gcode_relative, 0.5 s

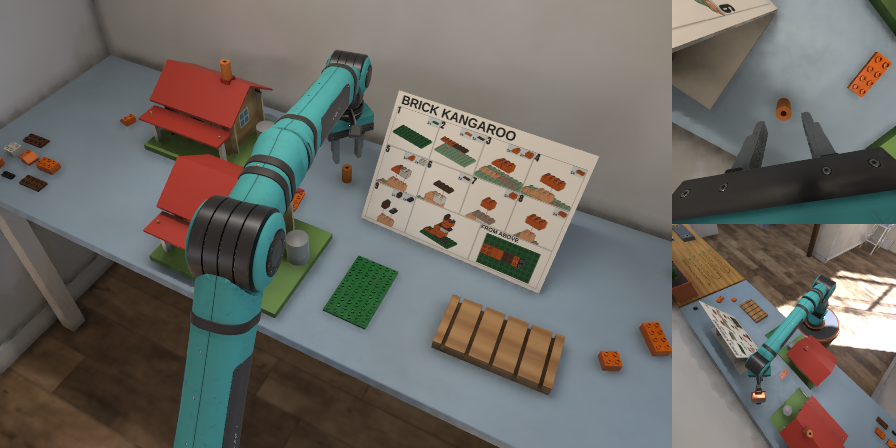R 898 296 82, 0 0 -100, -87 49 0, 46. Base. Camera 51 -311 977, 54 41 -74, 60 -80 0

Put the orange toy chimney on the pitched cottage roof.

G91 G1 X0.2 Y0.3 Z-36.5
